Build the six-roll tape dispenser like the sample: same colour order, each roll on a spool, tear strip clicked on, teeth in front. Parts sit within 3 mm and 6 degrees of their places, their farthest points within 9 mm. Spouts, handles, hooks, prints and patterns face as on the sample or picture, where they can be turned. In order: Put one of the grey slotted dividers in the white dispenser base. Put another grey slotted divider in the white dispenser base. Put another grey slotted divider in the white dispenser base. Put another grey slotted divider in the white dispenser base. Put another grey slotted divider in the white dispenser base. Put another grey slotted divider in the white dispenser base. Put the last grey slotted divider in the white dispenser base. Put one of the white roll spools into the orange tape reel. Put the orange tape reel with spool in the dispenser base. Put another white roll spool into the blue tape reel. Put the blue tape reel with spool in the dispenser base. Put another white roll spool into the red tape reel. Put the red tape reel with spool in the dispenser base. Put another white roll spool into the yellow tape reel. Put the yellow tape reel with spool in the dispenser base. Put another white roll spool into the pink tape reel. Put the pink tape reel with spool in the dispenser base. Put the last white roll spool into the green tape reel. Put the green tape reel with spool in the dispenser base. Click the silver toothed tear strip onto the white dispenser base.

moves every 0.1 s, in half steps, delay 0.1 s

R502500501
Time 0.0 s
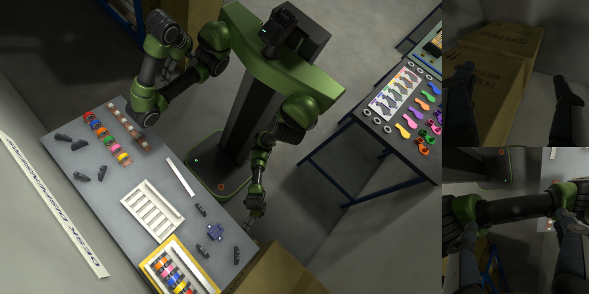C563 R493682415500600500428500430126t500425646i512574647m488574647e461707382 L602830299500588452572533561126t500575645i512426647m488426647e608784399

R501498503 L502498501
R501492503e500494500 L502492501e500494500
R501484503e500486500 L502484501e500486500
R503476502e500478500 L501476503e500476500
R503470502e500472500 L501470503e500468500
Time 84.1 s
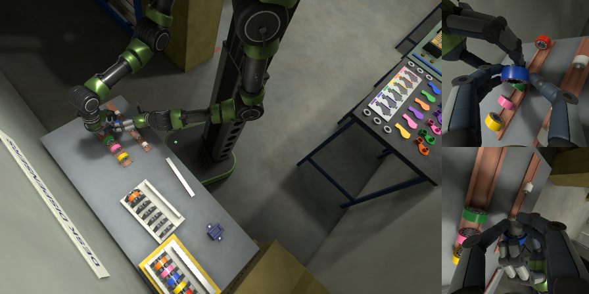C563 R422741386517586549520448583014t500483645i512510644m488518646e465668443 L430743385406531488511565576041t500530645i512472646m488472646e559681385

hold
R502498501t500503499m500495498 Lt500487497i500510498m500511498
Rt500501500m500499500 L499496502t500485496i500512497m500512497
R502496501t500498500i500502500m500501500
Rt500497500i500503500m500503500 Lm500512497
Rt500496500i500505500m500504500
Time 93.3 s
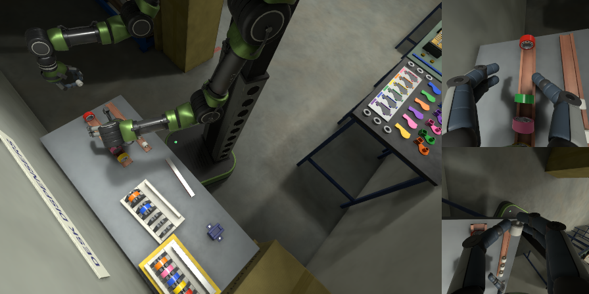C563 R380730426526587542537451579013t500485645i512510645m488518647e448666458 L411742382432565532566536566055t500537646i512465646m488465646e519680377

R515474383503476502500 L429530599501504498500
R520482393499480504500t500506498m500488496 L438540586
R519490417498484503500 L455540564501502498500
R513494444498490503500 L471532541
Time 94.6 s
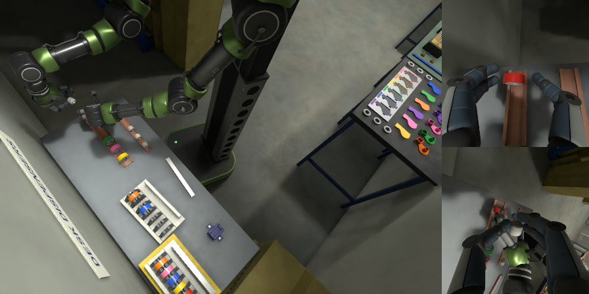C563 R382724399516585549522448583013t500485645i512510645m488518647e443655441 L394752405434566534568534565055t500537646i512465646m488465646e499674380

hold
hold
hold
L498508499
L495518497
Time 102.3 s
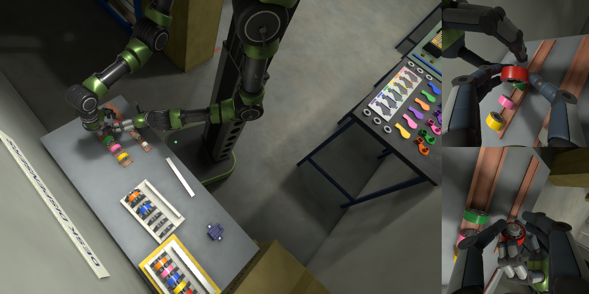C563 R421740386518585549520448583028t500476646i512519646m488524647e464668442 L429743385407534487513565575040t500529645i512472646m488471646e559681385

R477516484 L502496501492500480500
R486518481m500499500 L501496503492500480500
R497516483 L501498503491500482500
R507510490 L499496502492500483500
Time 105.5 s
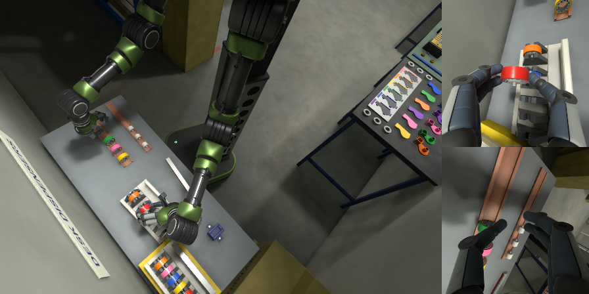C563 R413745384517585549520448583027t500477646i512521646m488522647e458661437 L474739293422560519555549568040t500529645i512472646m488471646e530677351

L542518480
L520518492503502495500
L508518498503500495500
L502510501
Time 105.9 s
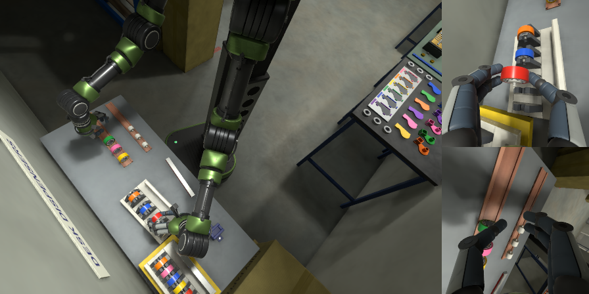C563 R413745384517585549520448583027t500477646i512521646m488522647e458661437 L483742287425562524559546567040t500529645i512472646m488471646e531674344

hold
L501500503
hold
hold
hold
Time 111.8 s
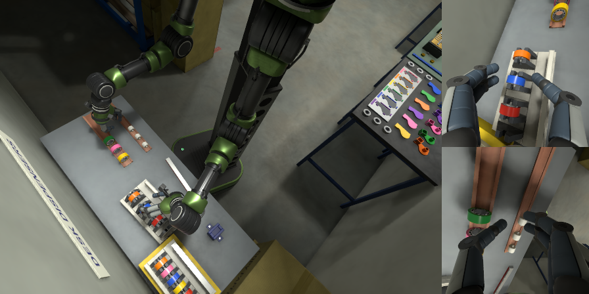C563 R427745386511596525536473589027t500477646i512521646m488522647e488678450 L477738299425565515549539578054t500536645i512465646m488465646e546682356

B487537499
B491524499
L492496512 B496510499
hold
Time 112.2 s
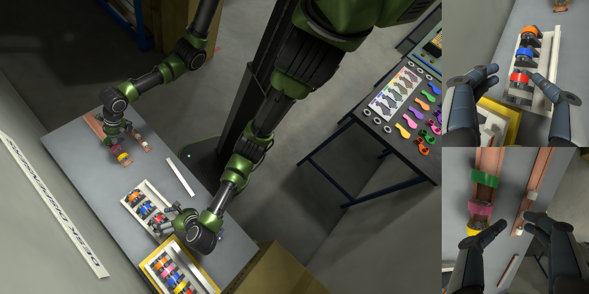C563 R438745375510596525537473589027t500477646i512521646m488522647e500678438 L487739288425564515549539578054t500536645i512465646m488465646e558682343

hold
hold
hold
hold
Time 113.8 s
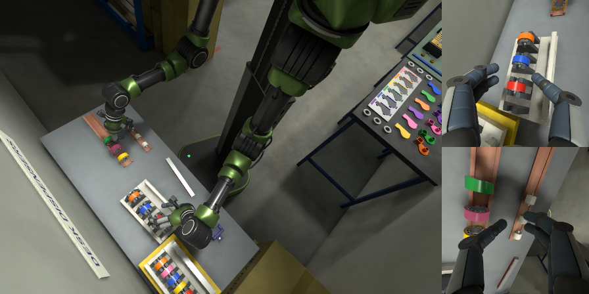C563 R437747380509598518540480589027t500477646i512521646m488522647e503680441 L482738294426565516551539577054t500536645i512465646m488465646e558682345

R499542584473514516500 L432502606503510499500
R502534566478512514500 L428504608503510499500
R501524546486508510500 L428506608503510499500
R502514523492504504500 L428508608503512499500
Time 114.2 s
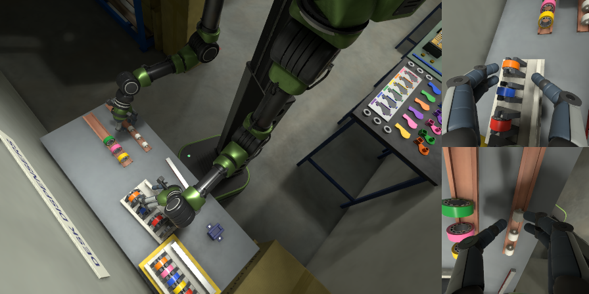C563 R437754393501600502548497588027t500477646i512521646m488522647e515682453 L470739312428566521556537574054t500536645i512465646m488465646e559682349

R501506510496502502500 L428510608503512499500
R501500503 L428512608503512499500
L428514608501512498500
L428518608502512501500
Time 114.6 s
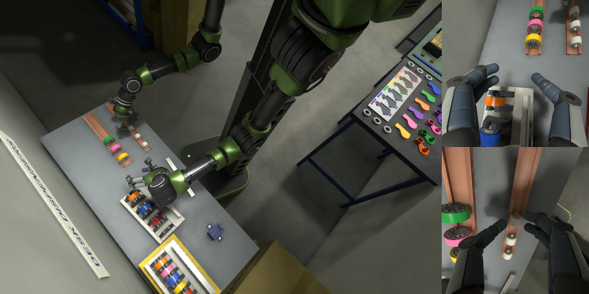C563 R437756395500600500549500587027t500477646i512521646m488522647e517683455 L458741331430566527561536571054t500536645i512465646m488465646e557682351

L429524607503512499500
L436534597503510499500
L445540583501510498500
L460540560
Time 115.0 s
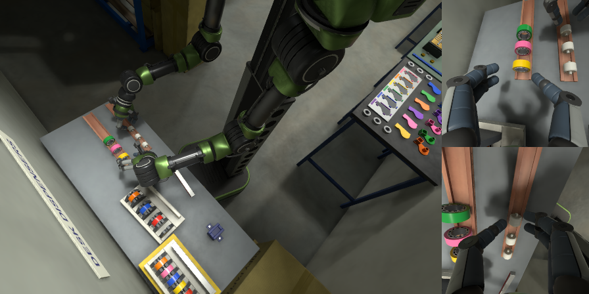C563 R437756395500600500549500587027t500477646i512521646m488522647e518683455 L446746349432566532566535567054t500536645i512465646m488465646e551682350

L475532538500506500500
L489520519
hold
hold
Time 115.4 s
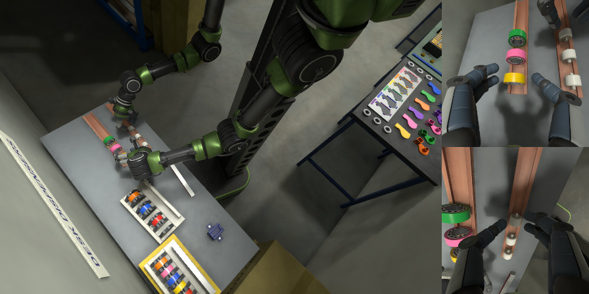C563 R437756395500600500549500587027t500477646i512521646m488522647e518683455 L441752356434567534568534565054t500536645i512465646m488465646e544680350

hold
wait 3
R501500498 L504500498
hold
hold
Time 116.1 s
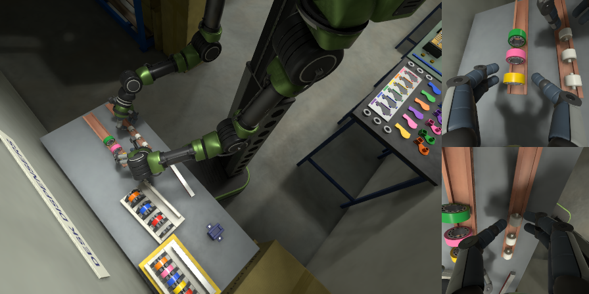C563 R437756395500600500549500587027t500477646i512521646m488522647e518683455 L441752356434567534568534565054t500536645i512465646m488465646e544680349

hold
hold
R501506503 L498508499
R499514504 L495518497
R498522503 L492530494
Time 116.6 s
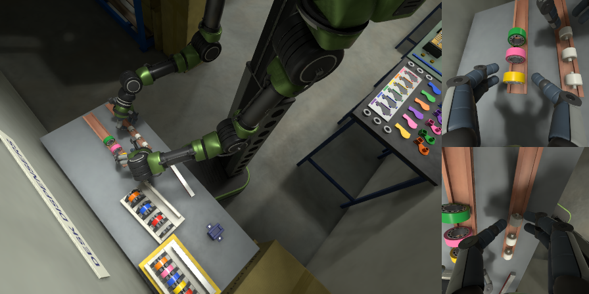C563 R437756395500600500549500587027t500477646i512521646m488522647e517683455 L441753355434567534568534565054t500536645i512465646m488465646e544680349

R499526502 L491534492
R499524502 L493532493500502500500
R502520501 L494526494
R502512501 L498516496
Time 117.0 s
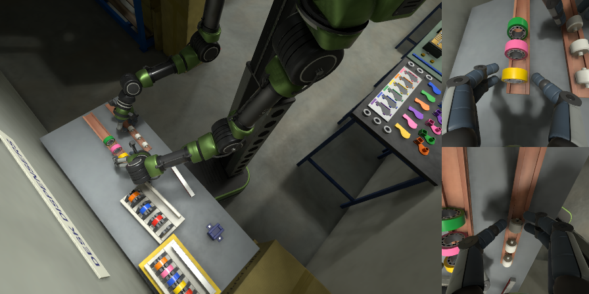C563 R436761395500600500549500587027t500477646i512521646m488522647e516683454 L439759354434566535569534564054t500536645i512465646m488465646e539679348

L501508498500500500500
hold
L502498501
hold
Rt500505500i500496500m500495500 Lt500496500i500504500m500504500
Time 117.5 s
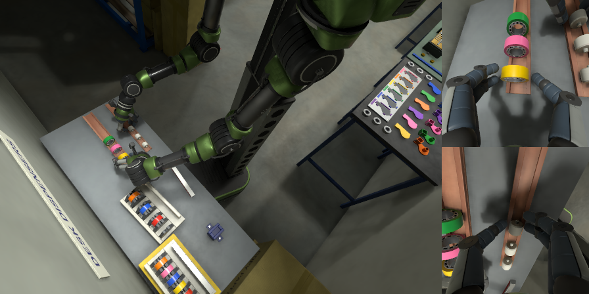C563 R436762395500600500549500587027t500477646i512521646m488522647e516683454 L439760354434566535569534564054t500536645i512465646m488465646e537678347

R502500501t500506500i500495500m500494500 L500500500t500495500i500505500m500505500
R502502501t500506500 Lt500495500
Rt500505500i500495500m500494500 L502500501t500495500i500505500m500505500
Rt500502499i500499500m500498499 Lt500495500i500505500m500505500
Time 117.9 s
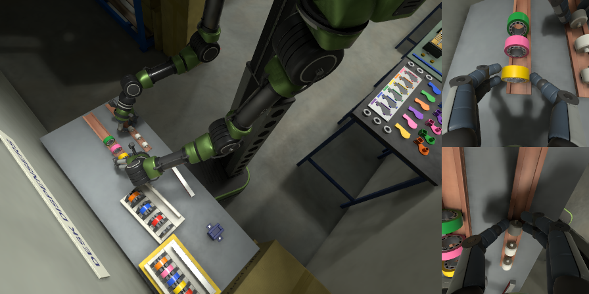C563 R436762395500600500549500587018t500482646i512517646m488518647e516683454 L439760354434566535569534564045t500532645i512469646m488469647e537678347

Rt500505498i500498499m500495498 Lt500501500i500505500m500505500
Rt500508496i500497498m500493497 L502498501t500498500i500501500m500501500
Rt500509496i500496498m500491497 L502490501t500494498i500503499m500503499
R502498501t500508497 L504480501499498502500t500490498i500504499m500504499
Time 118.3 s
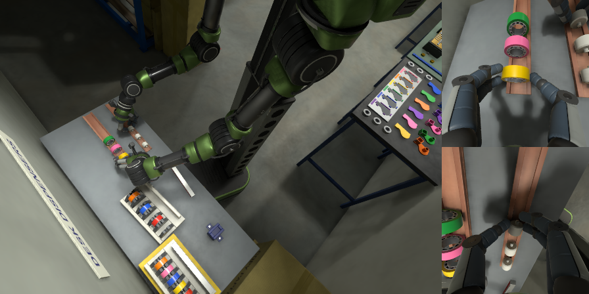C563 R436762395500600500549500587015t500484645i512514645m488518647e516683454 L439760354434566535569534564043t500531646i512471647m488471647e537678347

R502490501m500490497 L516472501499492509500t500490498i500506499m500506499
R502482501t500506498 L531470501499484516500m500507498
R503474495503500499500i500499500 L547472502497476522500i500507498
R504470486507498497500 L555470503494472527500m500508498
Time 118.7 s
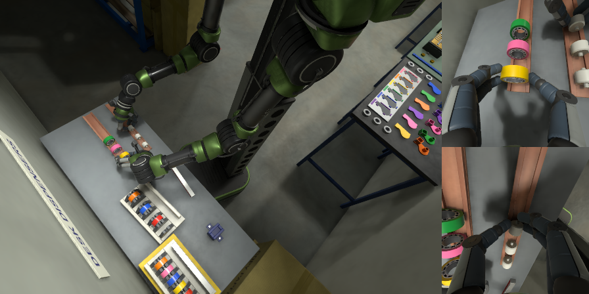C563 R436761395500600500549500587013t500485644i512512644m488519647e516683454 L441756354429563531563538568041t500529645i512471647m488471647e544680349

R508464462514492493500 L560472504492470531500
R511460440521488487500 L558472503492468531500
R513456422528484483500 L557474502492468531500
R513454415531484482500 L557474502490468529500
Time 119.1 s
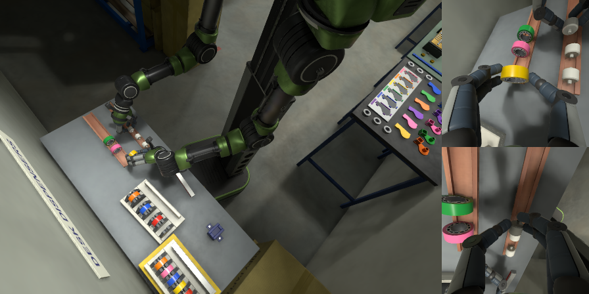C563 R438755388505599509545490589013t500485644i512511644m488519647e512682451 L451751354415551513542551575041t500529645i512471646m488471646e566683356

R515452412534484482500 L557474502487468530500
R518452411535482483500 L554474502487470527500
R518450411536482486500 L533474508488476521500
R519452414535482487500 L506476513492484516500
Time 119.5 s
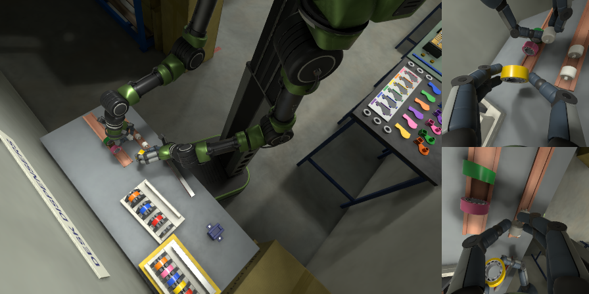C563 R440747373513594530533467588013t500485644i512511644m488519647e500678436 L460746353407536494518561577041t500529645i512471646m488471646e584681360

R520460422529486488500 L483480515
R524472435524488489500m500489496 L476486515
R527486456 L482492509
R528496476 L493496507
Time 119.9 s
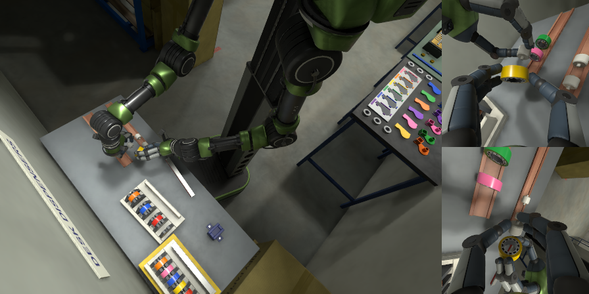C563 R444740360516586548523450583013t500485644i512511644m488519647e491669418 L458743355406531488511564576041t500529645i512471646m488471646e587680359

R522500493
hold
hold
R499500502500500500500
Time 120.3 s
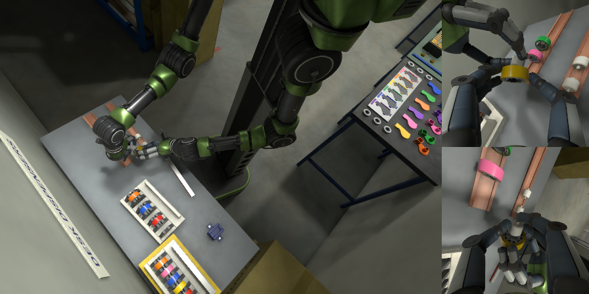C563 R447740358516586549522449583013t500485644i512511644m488519647e491667415 L457743356406531488511564576041t500529645i512471646m488471646e587680358

R499500502
hold
hold
hold
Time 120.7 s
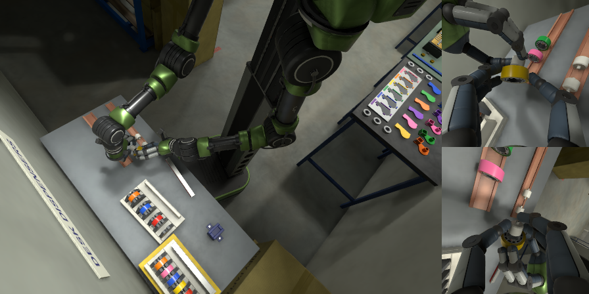C563 R447740358516586549522448583013t500485644i512511644m488519647e491667415 L457743356406531488511564576041t500529645i512471646m488471646e587680358

hold
Rt500505499m500488496 L501498503
hold
hold
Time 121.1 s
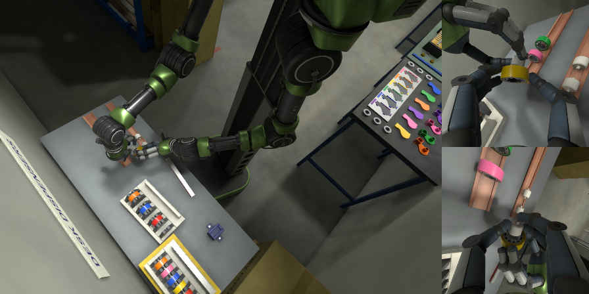C563 R447740358516586549522448583013t500484645i512511644m488518647e491667415 L457743356406531488511564576041t500529645i512471646m488471646e587680358

R501498503
hold
hold
R506498499500498500500
R508500496503494499500 L502500501501500503500
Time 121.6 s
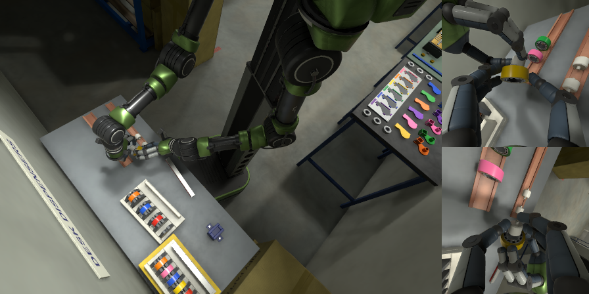C563 R447740358516586549522449583014t500484645i512511644m488518647e491667415 L457743356406531488511564576041t500529645i512471646m488471646e587680358

R512500493
R512500493
R513502494
R515502496
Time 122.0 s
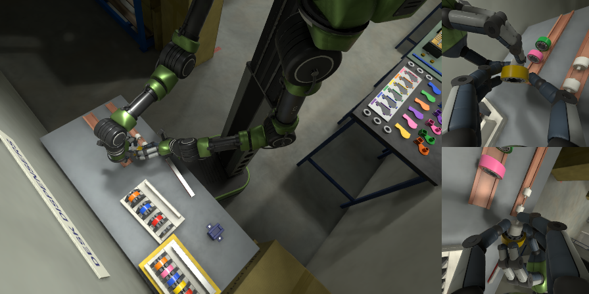C563 R448741357515585551519447583014t500484645i512511644m488518647e491667414 L457743356405530488510564576041t500529645i512471646m488471646e586680358

hold
hold
hold
hold
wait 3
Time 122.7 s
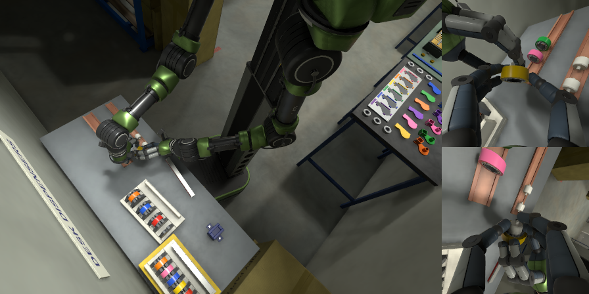C563 R450741356515585551519447583014t500484645i512511644m488518647e492667413 L457743356405530488510564576041t500529645i512471646m488471646e587680358

L499498504
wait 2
Rm500489496
hold
Rt500505499m500491497 Lt500490498i500508499m500508499
R502498501t500502500m500497499 L499496502t500486496i500511498m500512498
R502496501t500499500i500501500m500501500 Lt500485496i500512498
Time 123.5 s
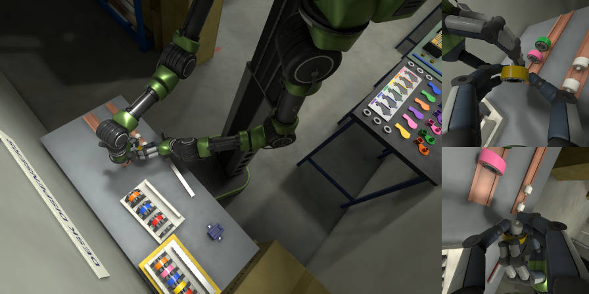C563 R450741356515585551519447583014t500484645i512511644m488518647e492667413 L457743356405530488510564576041t500529645i512471646m488471646e587680358

Rt500498500i500502500m500502500 Lm500513497
Rt500496500i500504500m500503500 Lt500485496i500512497
Rt500496500i500505500m500504500
Rt500496500
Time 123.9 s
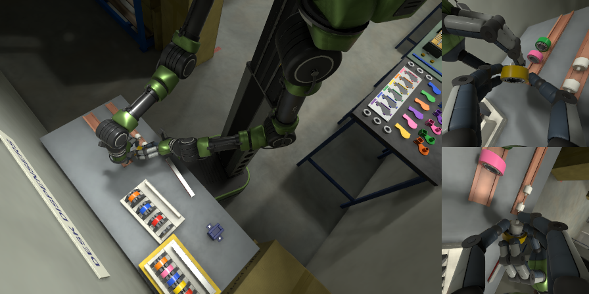C563 R450741356515585551519447583017t500482646i512513644m488520647e492667413 L457743356405530488510564576040t500528645i512472646m488471647e587680358

R495498504t500496500m500503500 L501498503499500497500
R487496508m500503500 L501496503497500493500
R478498507t500497500m500502500 L501496503496500488500
R472502506t500499500i500501501m500499500 L501496503492500483500
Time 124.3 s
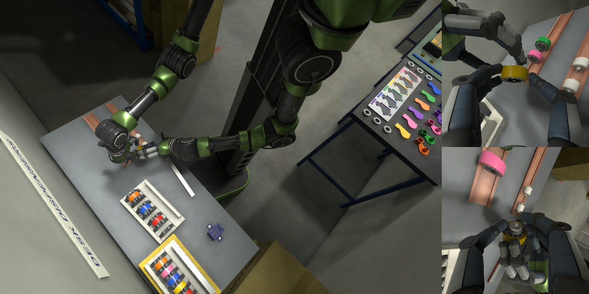C563 R449740356515585551519447583025t500478645i512516644m488524647e491667413 L457743356406531488511564576040t500529645i512472646m488471647e586680358

R473510494i500503502m500498500 L501496503492500480500
R476516486i500504502 L499496502490500479500
R486518481m500498499 L499496502493500478500
R498516484 L499496502492500480500
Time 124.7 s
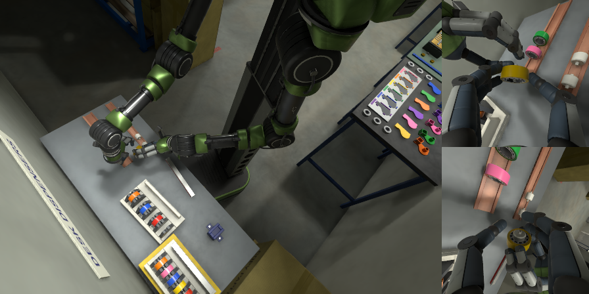C563 R444742356515585551519447583027t500477645i512519646m488523647e488663410 L457742356410541486519566573040t500529645i512472646m488471647e586680358

R508510488 L502496501492500483500
R512506493i500501500 L502496501494500487500
R514502497 L502498501497498491500
R512500501i500501500 L501498503497498493500
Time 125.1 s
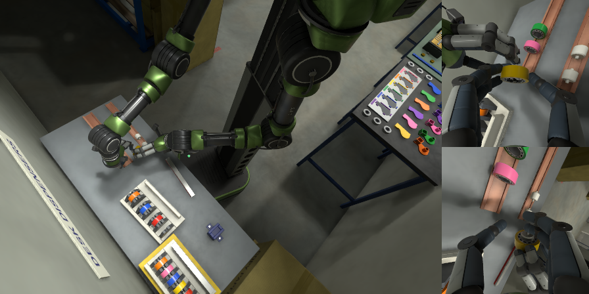C563 R444744353515585551519447583027t500477645i512520647m488521646e486660407 L457742356415550485526566570040t500529645i512472646m488471647e583681357

R507498500
R502498501 L502498501
R491500506 L508496498500502500500
R479502513497500501500 L514492490501504498500
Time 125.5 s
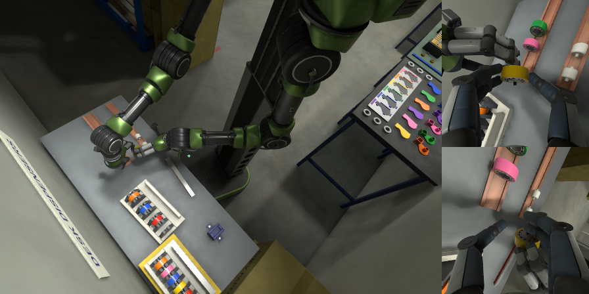C563 R445745353515585551519447583027t500477645i512521647m488521646e487661407 L457742356416552483527566570040t500529645i512472646m488471647e583681357

R482508527489504502500 L515478467504508498500
R493512539481510507500 L512466438508512496500
R515520553472516510500 L518464408511516495500
R531524559465520513500 L529472387513518494500
